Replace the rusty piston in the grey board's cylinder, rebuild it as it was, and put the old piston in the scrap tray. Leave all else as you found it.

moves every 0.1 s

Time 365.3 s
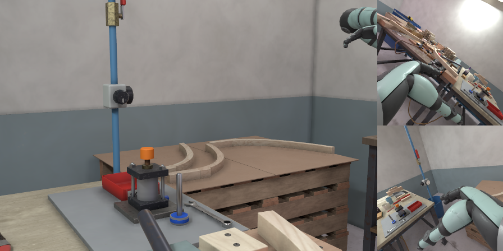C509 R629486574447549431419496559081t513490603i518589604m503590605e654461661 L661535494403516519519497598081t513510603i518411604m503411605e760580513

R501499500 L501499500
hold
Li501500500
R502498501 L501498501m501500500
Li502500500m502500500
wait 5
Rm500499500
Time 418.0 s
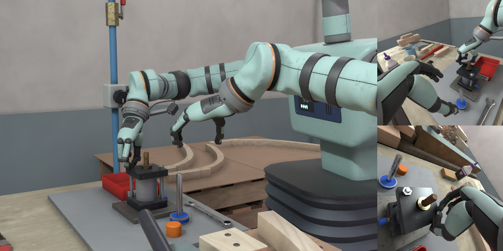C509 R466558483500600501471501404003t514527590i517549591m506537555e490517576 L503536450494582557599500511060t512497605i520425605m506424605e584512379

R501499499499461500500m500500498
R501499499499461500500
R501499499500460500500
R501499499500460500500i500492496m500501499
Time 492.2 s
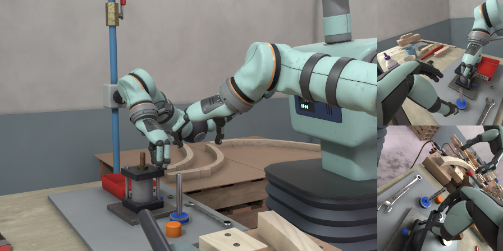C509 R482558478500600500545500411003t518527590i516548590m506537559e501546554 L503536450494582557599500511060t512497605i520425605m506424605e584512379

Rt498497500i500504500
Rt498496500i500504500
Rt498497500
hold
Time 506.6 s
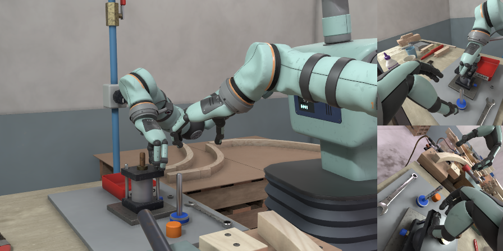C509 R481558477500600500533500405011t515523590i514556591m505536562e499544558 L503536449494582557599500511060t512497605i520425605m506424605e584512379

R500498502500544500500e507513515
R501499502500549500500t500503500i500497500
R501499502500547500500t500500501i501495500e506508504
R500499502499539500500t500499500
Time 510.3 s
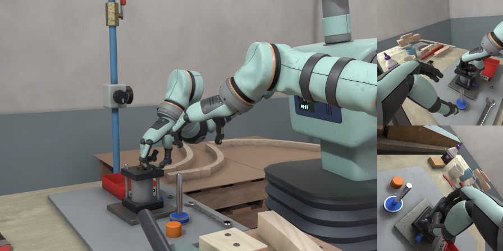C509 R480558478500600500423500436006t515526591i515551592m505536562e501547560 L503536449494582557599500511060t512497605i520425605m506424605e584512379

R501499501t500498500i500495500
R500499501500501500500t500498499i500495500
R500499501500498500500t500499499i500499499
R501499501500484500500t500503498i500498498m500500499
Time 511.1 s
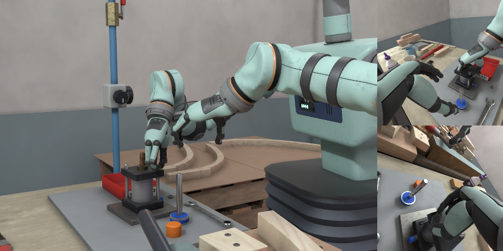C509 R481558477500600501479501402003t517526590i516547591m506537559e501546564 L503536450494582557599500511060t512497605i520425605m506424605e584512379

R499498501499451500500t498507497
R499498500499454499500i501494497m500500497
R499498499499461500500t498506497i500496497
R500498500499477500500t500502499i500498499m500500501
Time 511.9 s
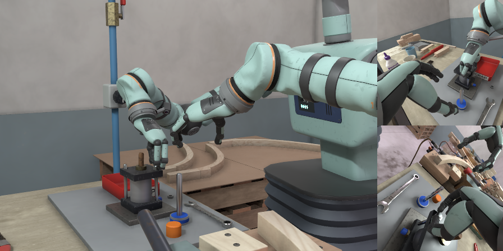C509 R481558477500600500542500409006t517524590i516548591m506537558e498541558 L503536449494582557599500511060t512497605i520425605m506424605e584512379

Rt500495500i500505500
Rt499498500i499506500m500500502
Rt498500500m500500503
Rt498502500m500500503
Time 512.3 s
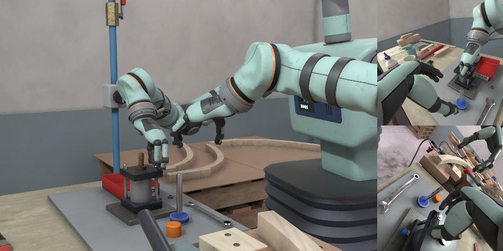C509 R481558477500600500542500409011t516522590i515554591m506536560e498541558 L503536449494582557599500511060t512497605i520425605m506424605e584512379

R500499501500503500500m500500503e502503497
R500498501501517500500e504508504
R501497502501532500500
R501497502500544500500i500501500
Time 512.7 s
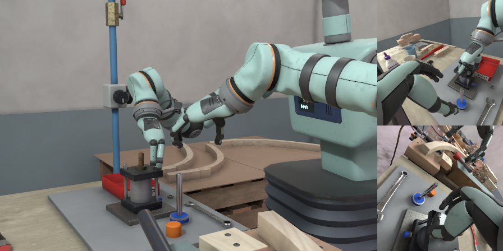C509 R481557477500600501509501400010t515523590i515555591m506536562e499543561 L503536449494582557599500511060t512497605i520425605m506424605e584512379

R500498502500549501500t500502500i500498500e505509512
R500499502500547501500t500505500i500496500
R501500501499540500500
R501500501499523500500i501496500
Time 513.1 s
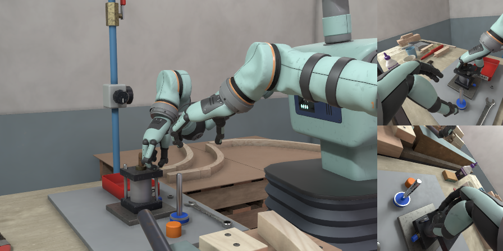C509 R481558478500600500448500414005t515527590i515552591m506536562e500546564 L503536449494582557599500511060t512497605i520425605m506424605e584512379

Ri501496500
R500498501500501500500t500501500i501496500
R500498501500498500500t500498500i500499500
R501499501500483500500t500502498i500497498m500500498e501502501
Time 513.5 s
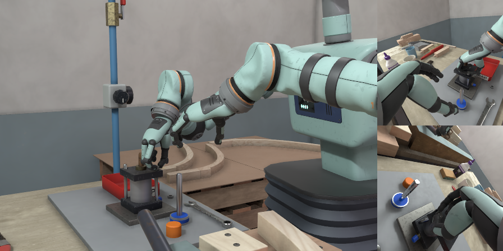C509 R480558477500600500450500413004t515527590i516550592m506536562e500545564 L503536449494582557599500511060t512497605i520425605m506424605e584512379

R501499501500467500500t500505497i500495497m500500497
R501499501500456500500t500507497i501493496e498495498
R501498501499451499500m500500497
R501498500499453499500t500508497i502491496m500500497
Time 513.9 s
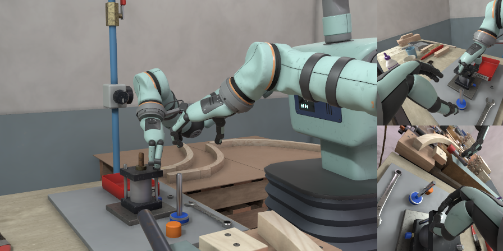C509 R481558477500600500514500401003t515527590i515549591m506537559e499543563 L503536450494582557599500511060t512497605i520425605m506424605e584512379

R501498500499460500500t500506497i501493497m500500498e495489481
R501498499499476500500t500502499i500498499m500500501
R501498499500491500500t500500499i499501500m500500502
Rt499500500i499503500
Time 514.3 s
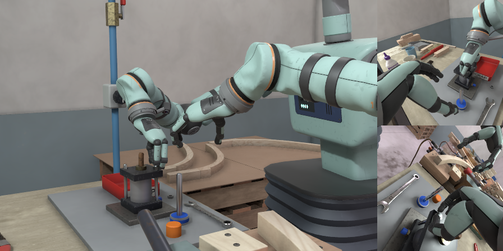C509 R481557477500600500543500410004t516526590i515549591m506536559e498540558 L503536450494582557599500511060t512497605i520425605m506424605e584512379

Rt499499499i499504500
Rt499498500i499504500
R501499501t499496501i500503500
R501499501t499497500
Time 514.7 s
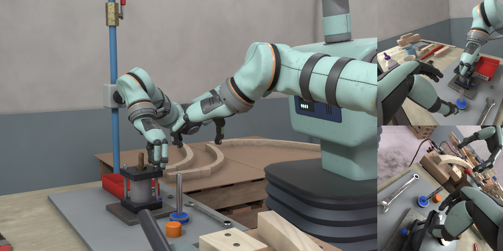C509 R481557477500600500543500410009t515523591i515553591m506537559e498540558 L503536449494582557599500511060t512497605i520425605m506424605e584512379

R501499501500503500500i500501500
R500498502500517500500t500501499i500502500m500500501
R500497502500533500500t500501500m500500502
R500497502500544500500m500500502e505511515
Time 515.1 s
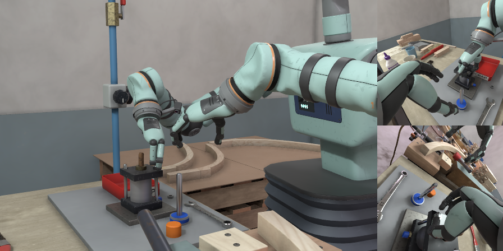C509 R480557477500600500509500400010t515523590i515555591m506536561e498542562 L503536449494582557599500511060t512497605i520425605m506424605e584512379

R501498503500549500500t500502501i500498501m500500502
R501499502500547500500t500505501i500496501e503506505
R500500501500540500500i500495500
R500500501500524500500t500504500i501495500
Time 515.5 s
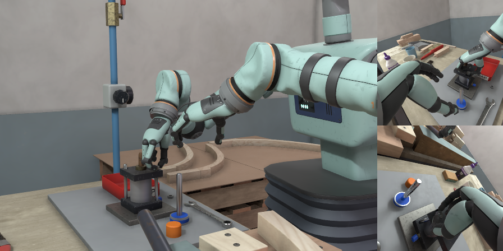C509 R480558478500600500452500412005t515526591i515552592m506536562e500545565 L503536450494582557599500511060t512497605i520425605m506424605e584512379

R501499501i500499500
Rt500500499
R501498501500497500500t500500498i500496498
R501498501500483500500t500503497i501493496m500500498
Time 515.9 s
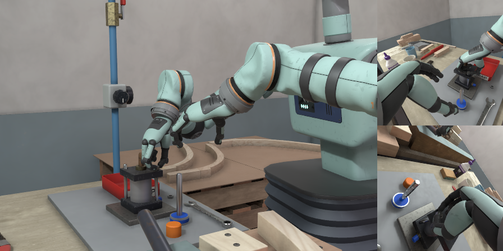C509 R481557477500600501450501413003t515528590i515550592m506536562e500544564 L503536449494582557599500511060t512497605i520425605m506424605e584512379

R501499501500467500500t501507496i502490495m500500497
R501499501499456500500t501505498i502492496e499498498
R501498501499451500500t501507497i502492496m500500497
R501498500499453500500m500500497
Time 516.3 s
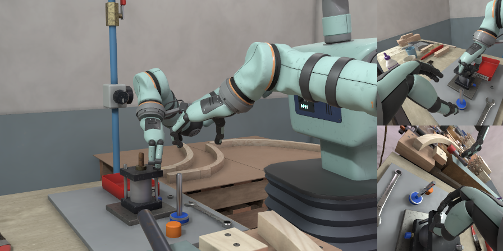C509 R481558477500600501514501401003t515527590i516549591m506537558e498542564 L503536450494582557599500511060t512497605i520425605m506424605e584512379

R501498500499460500500t500507498i500493497m500500498e496490481
R502498500499476500500t500502499i500498499m500500501
R501499500500492500500t499500500i500501500m500500502
R501499500t499499500i500502500
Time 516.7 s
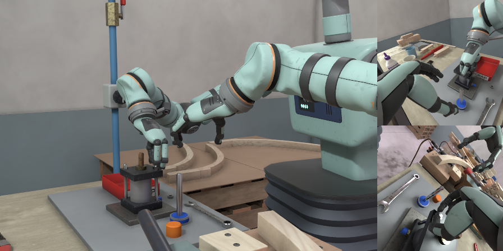C509 R481557477500600500542500409004t516526590i516549591m506536558e497540559 L503536450494582557599500511060t512497605i520425605m506424605e584512379

Rt499498500i500503500
Rt500497500i500504500
Rt500496500i500504500
hold
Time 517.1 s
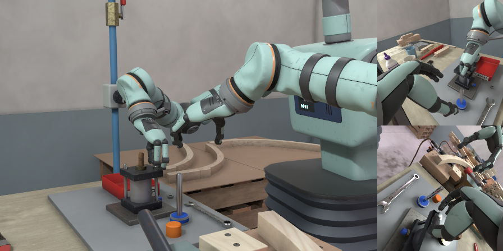C509 R481558477500600500542500409010t515523590i516553592m506537559e497540559 L503536449494582557599500511060t512497605i520425605m506424605e584512379

Rt499499500i499503500m500500501
Rt499501500m500500502
Rm500500503
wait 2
R500498501500515500500
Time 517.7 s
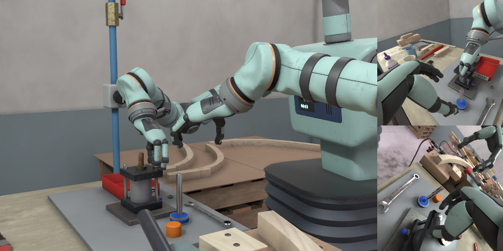C509 R481558477500600500542500409010t514523590i515556592m506536562e497540559 L503536449494582557599500511060t512497605i520425605m506424605e584512379

R499497501500532500500
R500497502500541500500e504509515
R500497502500546500500
R499499502500548500500e503505506
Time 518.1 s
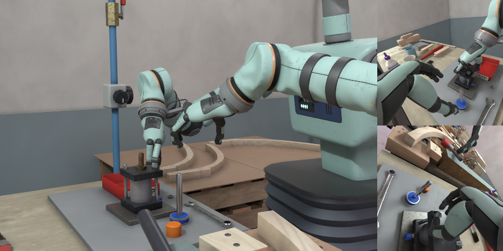C509 R480557477500600501485501401010t514523590i515556592m506537562e498542565 L503536450494582557599500511060t512497605i520425605m506424605e584512379

R499499501500547500500t500502500i500497500
R500500501500543500500t500505500i500495500
R500500501499537501500e501502488
R501499501499522501500i500495500
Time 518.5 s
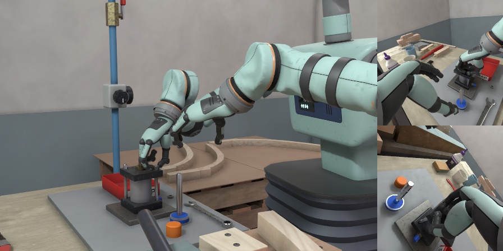C509 R480558478500600500433500425006t514526590i515553592m506537562e499543563 L503536449494582557599500511060t512497605i520425605m506424605e584512379

R501499501500507500500t500497500i501495500
Rt500497500i500495500
R500499501500498500500t500500499i500499499
R501498501500485500500t501505498i501496497m500500499
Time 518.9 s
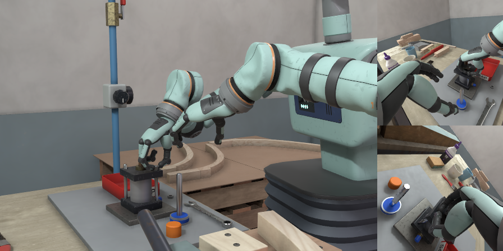C509 R480558477500600500425500434005t514524590i515548592m506537562e499543562 L502536449494582557599500511060t512497605i520425605m506424605e584512379

R502498501500470500500t501509497i501494496m500500497
R501499501500459499500i502493496
R501499501500454499500t501509497i502491496m500500497e499499504
R501498500499453500500m500500497
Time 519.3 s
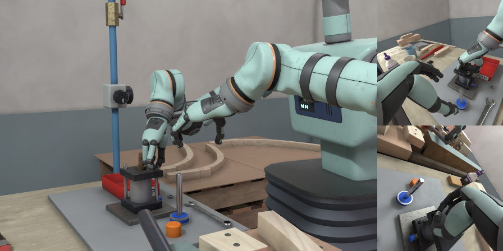C509 R480558477500600501472501404003t514527590i516548591m506537559e498542566 L503536450494582557599500511060t512497605i520425605m506424605e584512379

R501499500499453500500
R501499500499457500500t501509496m500500497e497492483
R501499500499464500500t501507497i500493496
R501499500499478500500t500502499i500498499m500500501
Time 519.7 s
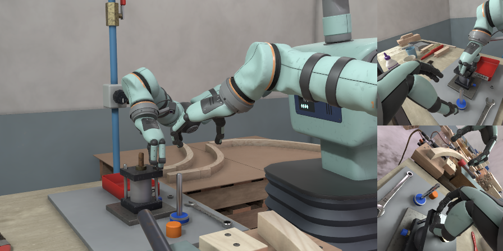C509 R480557477500600500535500406003t515526590i517547592m506537556e497539561 L503536450494582557599500511060t512497605i520425605m506424605e584512379

Rt500499500i500501500
Ri500502500
R501499500501500500500t499498500i500503500
Rt499497500i500503500
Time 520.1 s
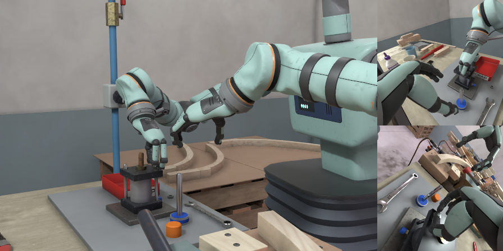C509 R480557477500600500541500409006t515525591i517549592m506537557e496538559 L503536450494582557599500511060t512497605i520425605m506424605e584512379

R501499501t499495500i500506500m500500501
Ri499506500m500500503
Rt500498500i498504500m500500504
Rt500502500
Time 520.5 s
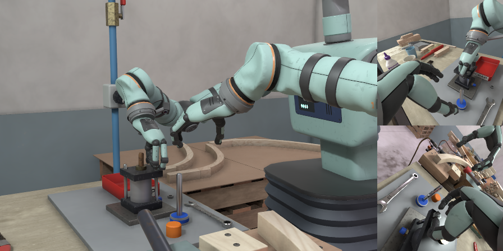C509 R480557477500600500541500409013t514520591i516555592m506537560e496538559 L503536449494582557599500511060t512497605i520425605m506424605e584512379

R501498501500503500500
R500498501500517500500m499500501
R500497502500533500500
R500497503500544500500e504509516
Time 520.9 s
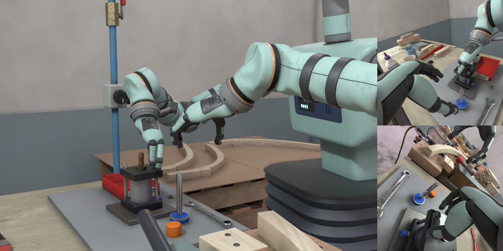C509 R480557477500600500524500403011t514522591i515555592m505537562e497539563 L503536449494582557599500511060t512497605i520425605m506424605e584512379

R500498503500549500500t501503500i500497500
R501499501500547500500t501505500i500495500e502505504
R501500501500540500500
R500500501499523500500i500495500
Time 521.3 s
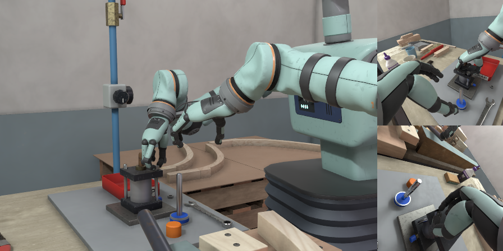C509 R480558477500600501451501413006t515526591i515552592m505536562e498542566 L503536450494582557599500511060t512497605i520425605m506424605e584512379

Rt500497500i501495500
R501499501500501500500i501495500
R501498501500498500500
R501498500500483500500t500503499i500497498
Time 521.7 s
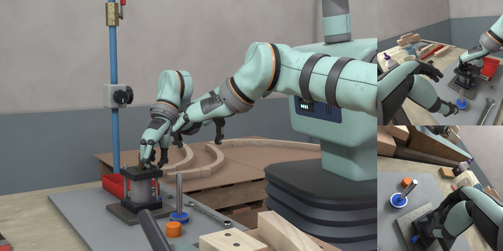C509 R480557477500600500446500416006t515524591i516548592m505536562e498542566 L502536449494582557599500511060t512497605i520425605m506424605e584512379

R501499500500467500500t501508497i501494496m500500498
R502499501500456500500t501510496i502492494m501500497e499498497
R501498501500451500500
R501498500499453500500t500510496i501491495m500500497
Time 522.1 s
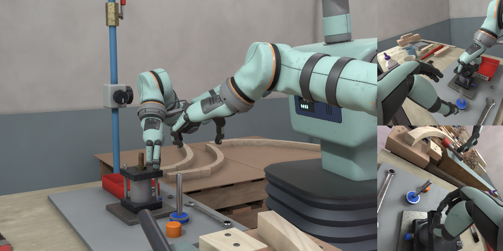C509 R480558477500600501504501400003t515526590i517547591m505536559e497540565 L503536450494582557599500511060t512497605i520425605m506424605e584512379

R501498500499460500500t501507497i500493496
R501498500499476500500t500502499i500498499m500500501
Rt500499500i501501500
Rt499499500i500502500
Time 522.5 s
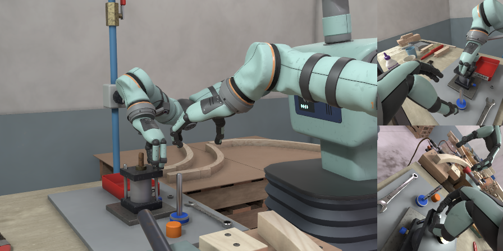C509 R480557477500600499541499409004t515525591i517547591m505536559e496537560 L503536450494582557599500511060t512497605i520425605m506424605e584512379

Rt499498500i500503500
Rt499497499i500503500
Rt499496500i500504500
hold
